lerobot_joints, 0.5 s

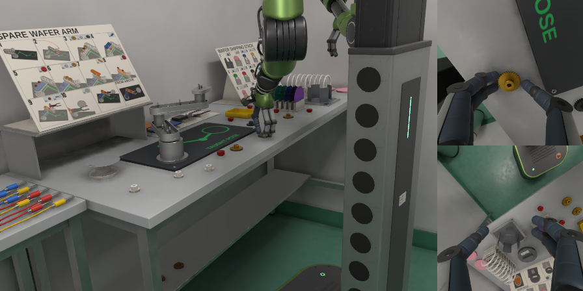R joints 39 -12 131 -39 -101 -122, 273 -463 238, 0 -1 -100, 35 94 -1, 72, tips 0 -45 146, 12 44 147, -12 44 147. L joints -48 -23 101 -26 -45 -139, 294 38 15, 1 1 -100, 94 -34 0, 38, tips 0 28 146, 12 -27 147, -12 -27 147. Torso joints 816. Base. Camera -581 1104 403, 69 -66 -30, -71 -70 -6
{"right_j1.pos": 38.6, "right_j2.pos": -11.9, "right_j3.pos": 130.6, "right_j4.pos": -38.9, "right_j5.pos": -100.7, "right_j6.pos": -121.9, "right_grip.pos": 57, "right_thumb_x.pos": 0.0, "right_thumb_y.pos": -45.2, "right_thumb_z.pos": 145.7, "right_index_x.pos": 11.5, "right_index_y.pos": 44.2, "right_index_z.pos": 146.7, "right_middle_x.pos": -11.5, "right_middle_y.pos": 43.7, "right_middle_z.pos": 146.7, "left_j1.pos": -47.8, "left_j2.pos": -22.9, "left_j3.pos": 101.3, "left_j4.pos": -25.9, "left_j5.pos": -44.8, "left_j6.pos": -139.2, "left_grip.pos": 30, "left_thumb_x.pos": 0.0, "left_thumb_y.pos": 28.1, "left_thumb_z.pos": 146.0, "left_index_x.pos": 11.5, "left_index_y.pos": -26.8, "left_index_z.pos": 146.5, "left_middle_x.pos": -11.5, "left_middle_y.pos": -27.0, "left_middle_z.pos": 147.1, "t1.pos": 815.8, "forward.pos": 0.0, "left.pos": 0.0, "turn_left.pos": 0.0}

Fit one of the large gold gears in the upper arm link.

{"right_j1.pos": 38.6, "right_j2.pos": -11.9, "right_j3.pos": 130.6, "right_j4.pos": -38.9, "right_j5.pos": -100.7, "right_j6.pos": -121.9, "right_grip.pos": 58, "right_thumb_x.pos": 0.0, "right_thumb_y.pos": -45.4, "right_thumb_z.pos": 145.8, "right_index_x.pos": 11.5, "right_index_y.pos": 44.6, "right_index_z.pos": 146.3, "right_middle_x.pos": -11.5, "right_middle_y.pos": 44.3, "right_middle_z.pos": 146.7, "left_j1.pos": -47.8, "left_j2.pos": -23.0, "left_j3.pos": 101.4, "left_j4.pos": -26.0, "left_j5.pos": -44.8, "left_j6.pos": -139.2, "left_grip.pos": 18, "left_thumb_x.pos": 0.0, "left_thumb_y.pos": 19.1, "left_thumb_z.pos": 145.3, "left_index_x.pos": 11.5, "left_index_y.pos": -19.0, "left_index_z.pos": 146.4, "left_middle_x.pos": -11.5, "left_middle_y.pos": -18.3, "left_middle_z.pos": 146.5, "t1.pos": 815.8, "forward.pos": -0.1, "left.pos": 0.1, "turn_left.pos": 0.0}
